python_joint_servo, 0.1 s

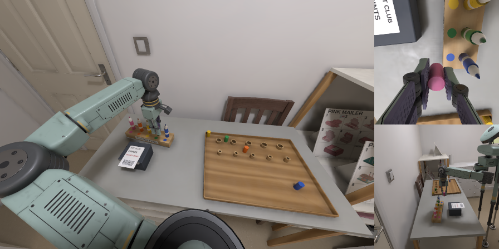R joints -80 102 79 105 75 97 73, 652 210 156, 0 -1 -100, 99 -16 0, 19. Torso joints 605. Base. Camera 239 11 581, 73 10 -67, 13 -99 0
arm.servo_j([-1.403, 1.783, 1.376, 1.826, 1.305, 1.700, 1.270])
arm.gripper.move(0.019)
torso.move(0.605)
base.move(0.000, 0.000, 0.000)

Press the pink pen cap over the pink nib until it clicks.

arm.servo_j([-1.377, 1.790, 1.390, 1.657, 1.334, 1.726, 1.412])
arm.gripper.move(0.010)
